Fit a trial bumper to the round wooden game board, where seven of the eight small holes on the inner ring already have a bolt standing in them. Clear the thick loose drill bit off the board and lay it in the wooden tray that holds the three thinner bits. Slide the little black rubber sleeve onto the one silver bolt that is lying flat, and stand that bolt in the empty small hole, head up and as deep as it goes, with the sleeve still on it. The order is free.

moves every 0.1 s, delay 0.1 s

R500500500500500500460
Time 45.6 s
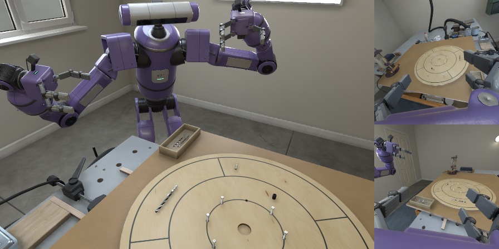C531 R414583430599513491488525404128e358639489 L549557480490537408401508514128e600601562

R502502498501502501460
R505504496502504502460
R512507491504508504500
R518512485506513506500
R523516481507518508460
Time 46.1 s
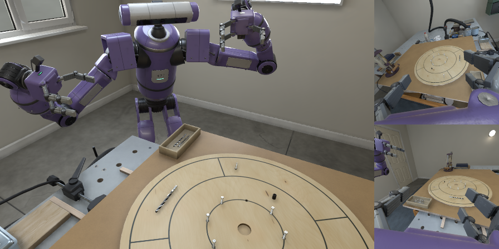C531 R418585427597519483478529407120e357639490 L549557480490537408401508514128e600601562

R527518478509521509460
R528519477509523509460e492491501
R528519476508523508460e494489495
R528519476508524507467e496486490
R528519477507525507500e500484482
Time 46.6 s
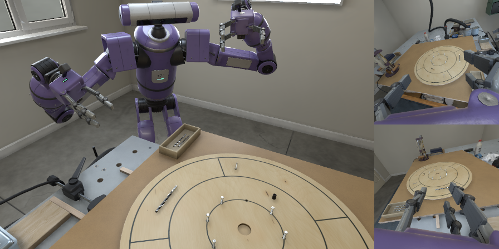C531 R433596415578539452439535429043e353635491 L549557480490537408401508514128e600601562

R528519478506525506500e507484474
R528519477506525505500e516486467
R528518477505525505500e527488461
R528518477504525505500
R527518478506523504500
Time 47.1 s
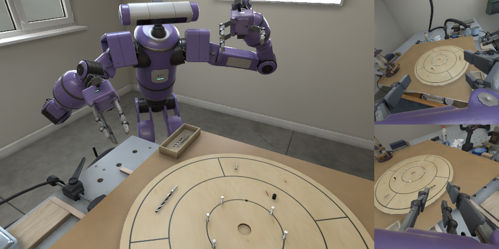C531 R449606403544553428411533469039e360627476 L549556480490537408401508514128e600600563

R527517479510520503500
R527517480515515502500e547486462
R526517482519511501500e537474466
R524516483522509501500e532467470
R523515483524508500500e533465473
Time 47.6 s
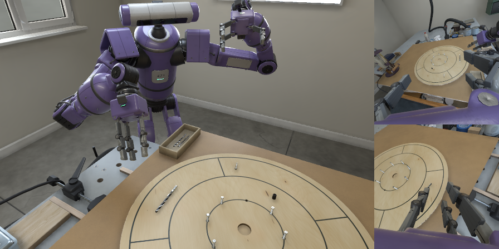C531 R464616392519573435405530507039e384620455 L549557480490537408401508514128e600600562

R524516483525508500500e535465476
R524516484525508501500e538465479
R524515484524509502500e543465482
R524515484523509503500e551468486
R523516485521508503500e553471491
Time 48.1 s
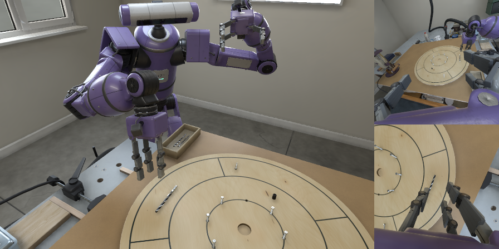C531 R478626382506597478408514537039e412597441 L549556480490537408401508514128e600600562

R520518487518508503500e554474495
R514520490513506503500e546485500
R509520494507503502500
R504517497503501500500
R501512499
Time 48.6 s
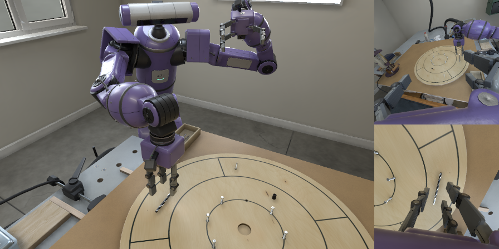C531 R485635377500600500412500547039e432589441 L549557480490537408401508514128e600601562

R500508499
hold
R501501500
hold
hold
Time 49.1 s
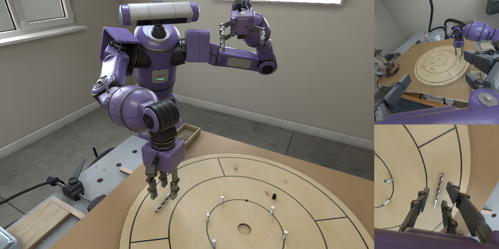C531 R486638377500600500412500547039e433591441 L549557480490537408401508514128e600601562

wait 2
R500503502500500500482
R500507504
R499511505
R499514506500499501500
R499515505
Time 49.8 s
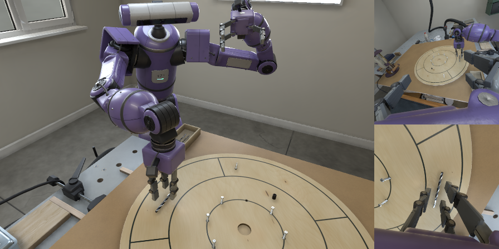C531 R485640378500600500412501547024e431593441 L549557480490537408401508514128e600601562

R500512503
R500508501
R501505500
hold
hold
